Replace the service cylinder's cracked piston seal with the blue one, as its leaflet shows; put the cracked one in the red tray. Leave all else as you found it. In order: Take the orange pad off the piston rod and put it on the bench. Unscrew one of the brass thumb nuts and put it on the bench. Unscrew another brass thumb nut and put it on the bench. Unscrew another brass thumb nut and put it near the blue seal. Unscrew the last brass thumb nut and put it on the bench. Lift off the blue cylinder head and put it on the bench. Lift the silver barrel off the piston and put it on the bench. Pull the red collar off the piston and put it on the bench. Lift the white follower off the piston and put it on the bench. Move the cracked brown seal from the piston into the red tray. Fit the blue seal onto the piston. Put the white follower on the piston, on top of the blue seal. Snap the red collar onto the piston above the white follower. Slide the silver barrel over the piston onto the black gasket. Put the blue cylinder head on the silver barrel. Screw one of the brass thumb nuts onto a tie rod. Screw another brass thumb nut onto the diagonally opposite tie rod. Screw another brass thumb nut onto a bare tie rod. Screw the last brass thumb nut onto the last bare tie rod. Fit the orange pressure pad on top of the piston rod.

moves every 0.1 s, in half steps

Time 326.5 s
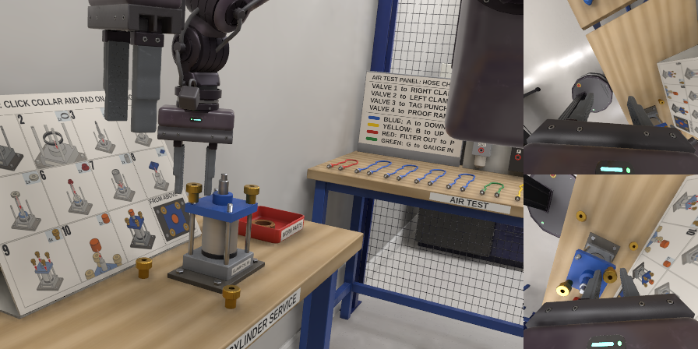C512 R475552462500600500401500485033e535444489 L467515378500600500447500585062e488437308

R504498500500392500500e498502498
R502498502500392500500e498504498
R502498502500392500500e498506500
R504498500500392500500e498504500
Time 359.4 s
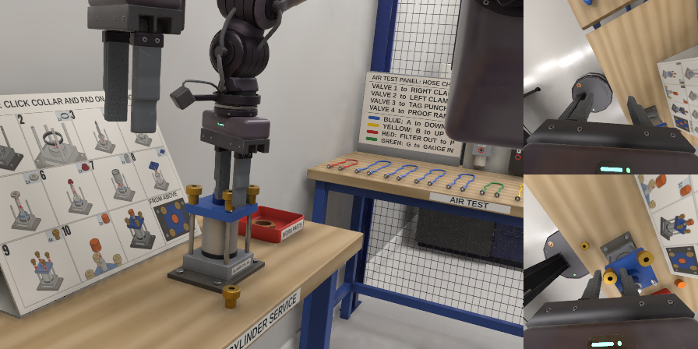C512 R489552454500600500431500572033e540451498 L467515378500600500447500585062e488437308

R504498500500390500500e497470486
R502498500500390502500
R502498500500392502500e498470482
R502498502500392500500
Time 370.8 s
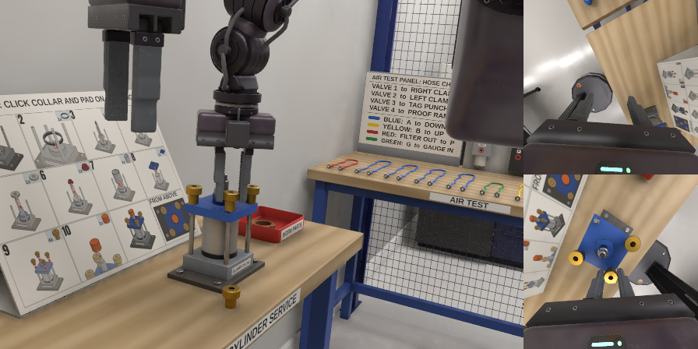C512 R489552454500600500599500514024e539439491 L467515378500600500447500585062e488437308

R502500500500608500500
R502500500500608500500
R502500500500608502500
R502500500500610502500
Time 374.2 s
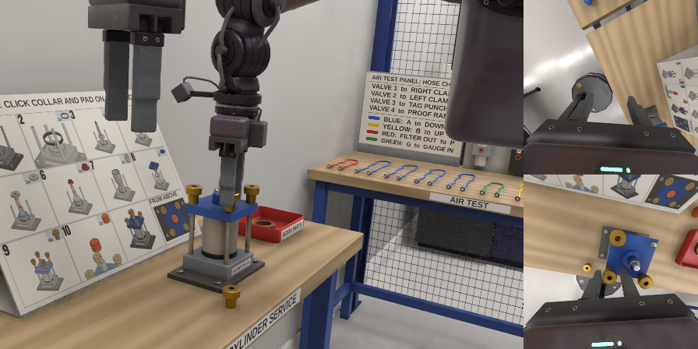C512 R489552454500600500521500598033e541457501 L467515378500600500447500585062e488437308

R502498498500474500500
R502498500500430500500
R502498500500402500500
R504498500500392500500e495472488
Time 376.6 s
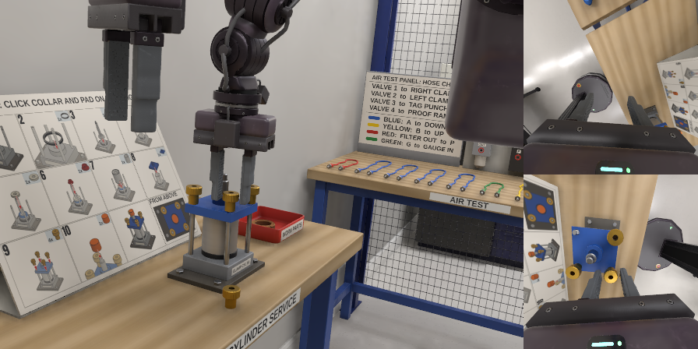C512 R489552454500600500596500471033e539437490 L467515378500600500447500585062e488437308

R502498502500398500500e498500498
R504498500500412500500e500504502
R504498500500438500500
R504500500500472500500
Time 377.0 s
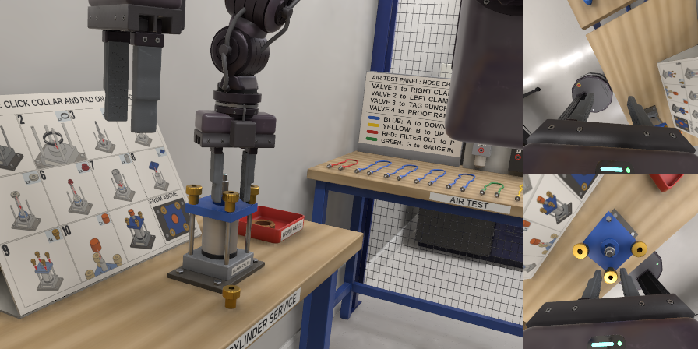C512 R489551454500600500594500535033e539437490 L467515378500600500447500585062e488437308

hold
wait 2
R502498502500500500467
hold
hold
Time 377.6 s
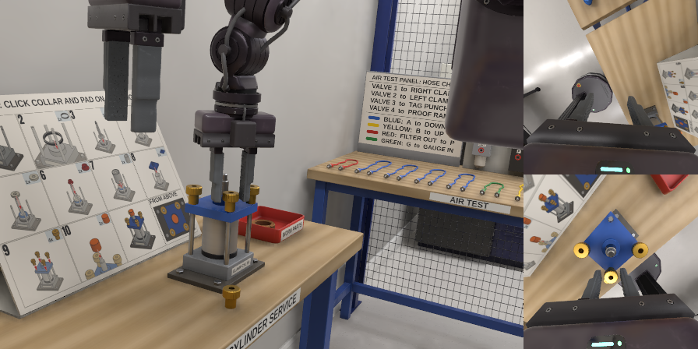C512 R489551454500600500593500538033e539437490 L467515378500600500447500585062e488437308

hold
hold
hold
R502500500500524500500
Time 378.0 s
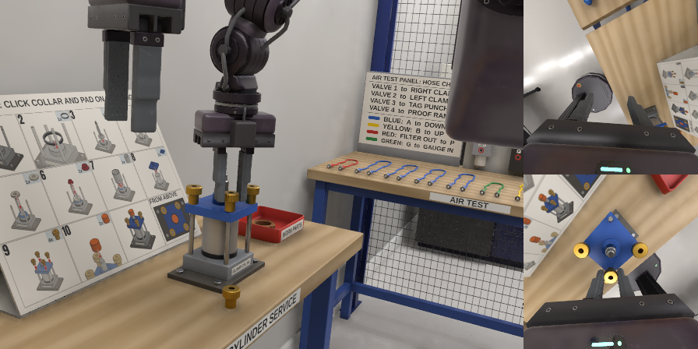C512 R489551454500600500594500535024e539437490 L467515378500600500447500585062e488437308

R502500500500570502500
R502500500500600502500
R502500500498608502500
R502500500498608502500
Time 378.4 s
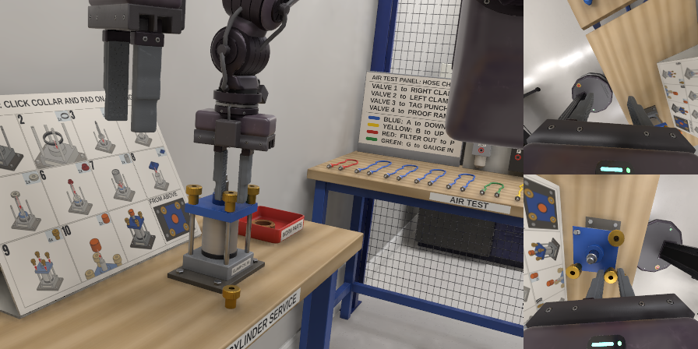C512 R490551454500600500593500463024e540443494 L467515378500600500447500585062e488437308

R502500500500608500500
R500500500500608500500
R500500500500610502500e499530512
R500500500500610502500
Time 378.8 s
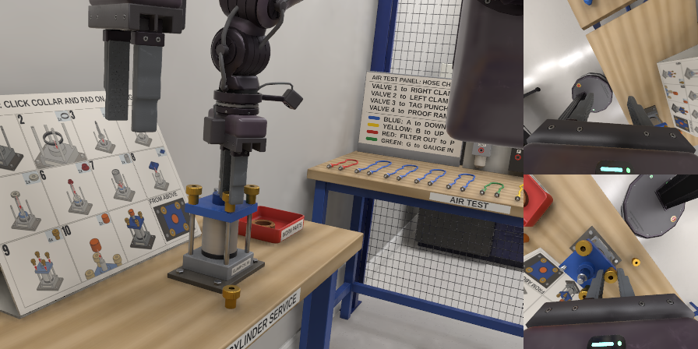C512 R490552454500600500535500406024e540449498 L467515378500600500447500585062e488437308

R500500500500608502500
R500500502500608502500
R500500502500608500500e499522506
R500500502500608500500e498500498
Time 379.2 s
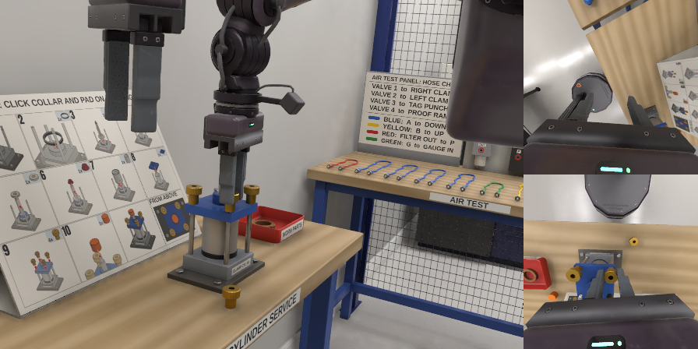C512 R490552454501600500455500411024e540455500 L467515378500600500447500584062e488437308

R500500502500610502500
R500500502502610502500e498498498
R500500504500608500500e496498496
R502500504500608500500e497494494
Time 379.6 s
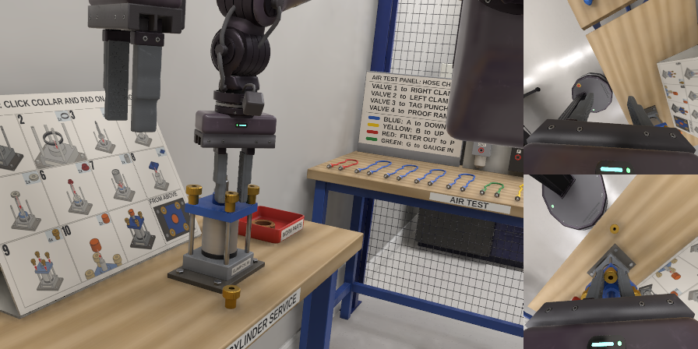C512 R489552454500600499403500474024e540455500 L467515378500600500447500585062e488437308

R502500504502610500500
R502500504502608500500e496500496
R502500504500608500500e498500498
R502500504500608500500e496498496
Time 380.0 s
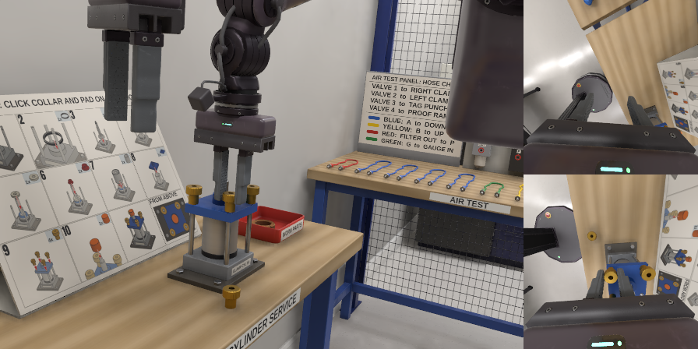C512 R489552454500600500411500545024e540455500 L467515378500600500447500584062e488437308

R504500504500610500500e498500498
R504500504500610500500e498500498
R504500502500608500500e498502498
R504500502500600500500
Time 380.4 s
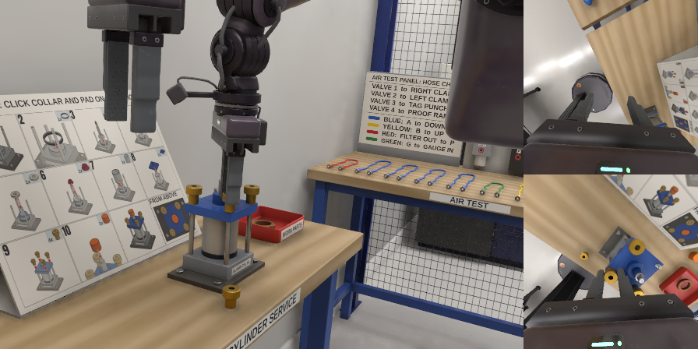C512 R489552454500600500483500598024e540455500 L467515378500600500447500585062e488437308

R504500502500590500500
R504500502500564500500
R504500502500528500500
hold
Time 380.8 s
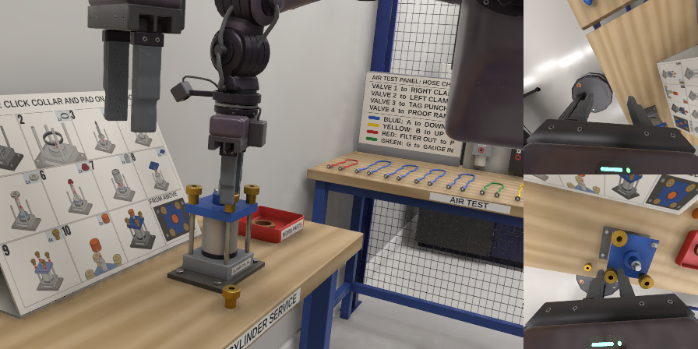C512 R489552454500600500520500598024e541458501 L467515378500600500447500585062e488437308

hold
hold
R504500502500500500510
hold
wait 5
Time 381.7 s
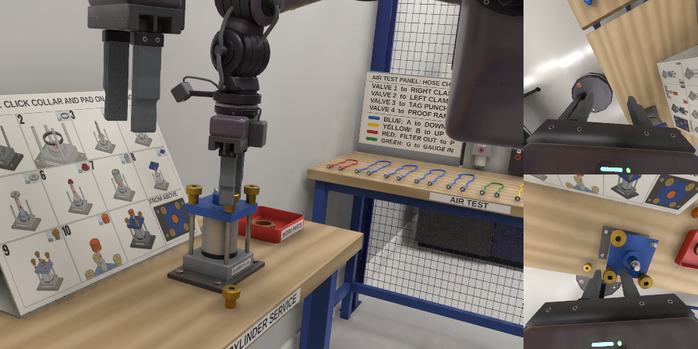C512 R489552454500600500521500598034e541458501 L467515378500600500447500585062e488437308

hold
R502498498500474500500e497486494
R502498498500430500500
R504498500500402500500
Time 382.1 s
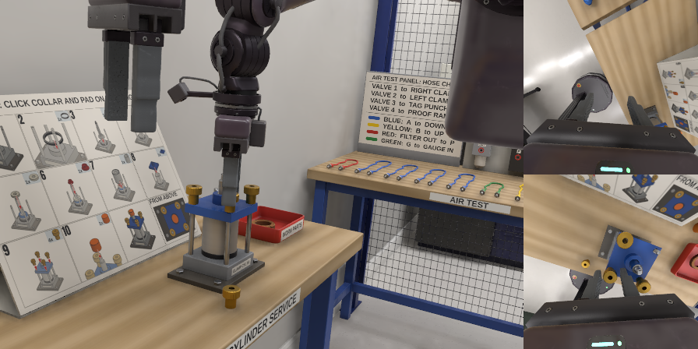C512 R489552454500600500496500600034e540456500 L467515378500600500447500585062e488437308

R504498500500394500500e497476490
R502498500500392500500
R502498500500390500500e495472486
R504498500500392500500
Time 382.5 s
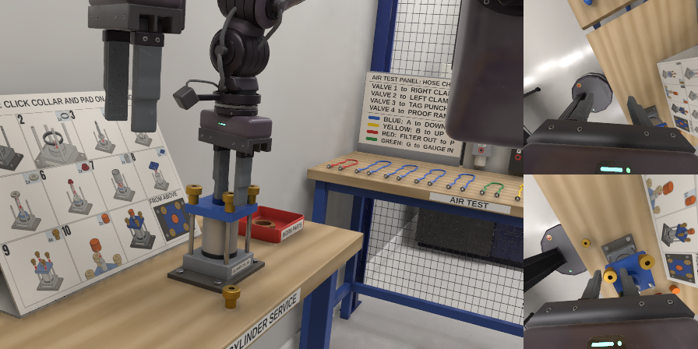C512 R489552454500600500423500564034e540450498 L467515378500600500447500585062e488437308

R504498500500392500500
R504498500500392500500e497472484
R502498502500392502500
R502498500500392500500e496470478
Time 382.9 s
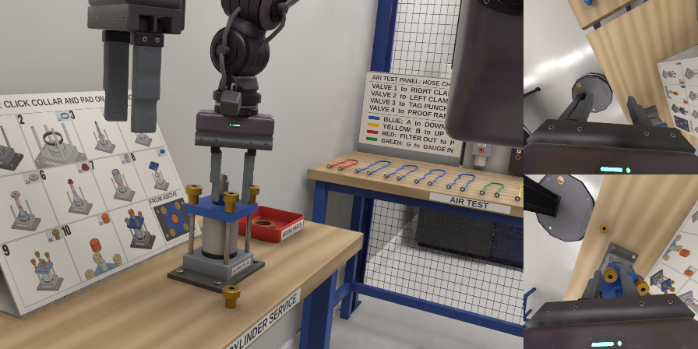C512 R489552454500600500401500487034e540444495 L467515378500600500447500585062e488437308

R502498500500392500500
R504498500500390500500
R504500500500392500500
R502498502500392500500e499490492
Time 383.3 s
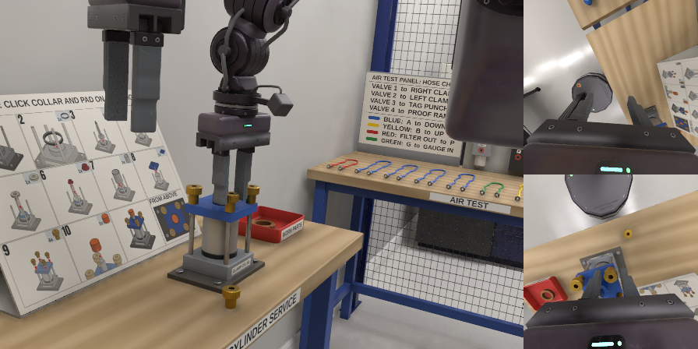C512 R489552454500600500443500418034e539438490 L467515378500600500447500585062e488437308

R502498502500392500500e500502502
R502498502498392500500e500504502
R502498500498392500500e498500498
R504498500500392502500e498502500
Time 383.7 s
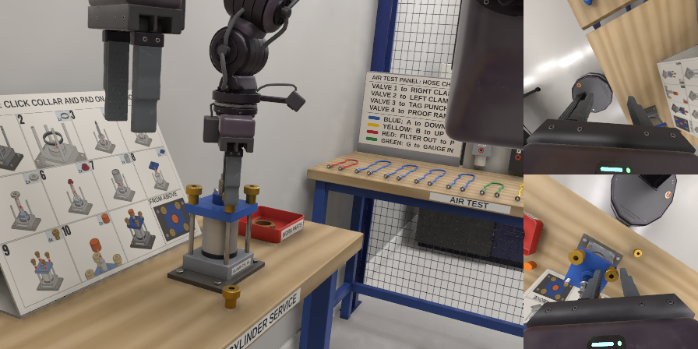C512 R489552454500600500523500403034e539438490 L467515378500600500447500585062e488437308

R504500500500390502500e498506502
R504500500500392500500e498504500
R502498500500392500500e498504500
R502498500500392500500e497498494
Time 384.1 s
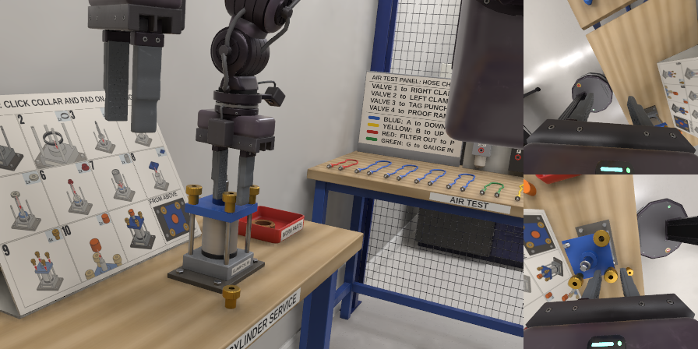C512 R489552454500600500588500452034e539438491 L467515378500600500447500585062e488437308

R502498502500392500500e498500498
R502498500500398500500e498502498
R504498500500410500500e498504500
R504498500500436500500
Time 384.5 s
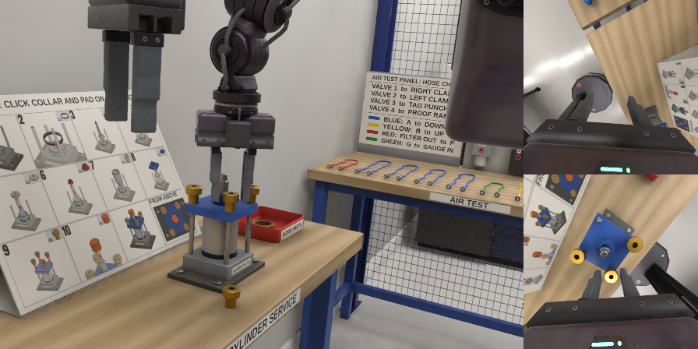C512 R489551454500600500597500526034e539438490 L467515378500600500447500585062e488437308

R504500500500472500500
hold
hold
R502498502500500500466
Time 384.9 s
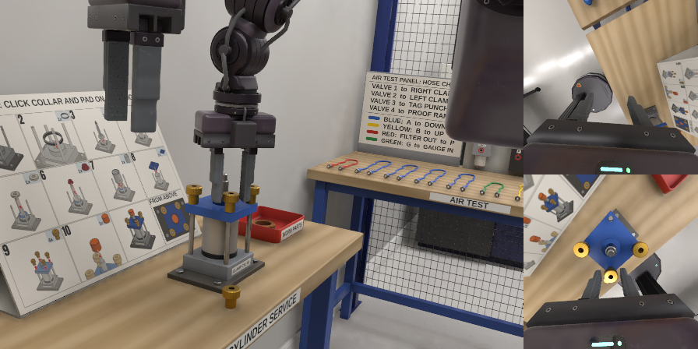C512 R489552454500600500593500538034e539437490 L467515378500600500447500585062e488437308

hold
hold
hold
hold
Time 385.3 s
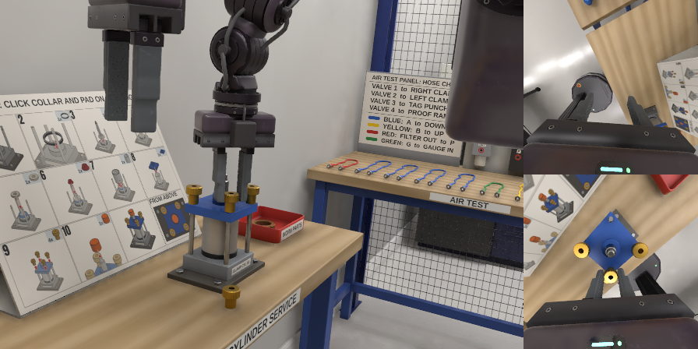C512 R489551454500600500593499538024e539437490 L467515378500600500447500585062e488437308

hold
R502500500500508502500
R502500500500548502500
R502500500500588500500
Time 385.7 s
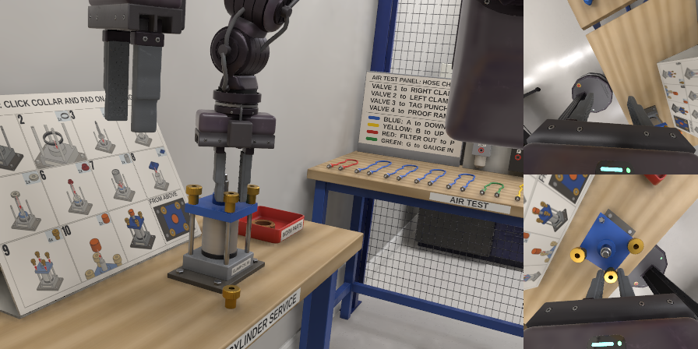C512 R489551454500600500599500514024e539438491 L467515378500600500447500585062e488437308

R502500500500604500500
R502500500500608502500
R502500500500610502500
R502500500500610502500
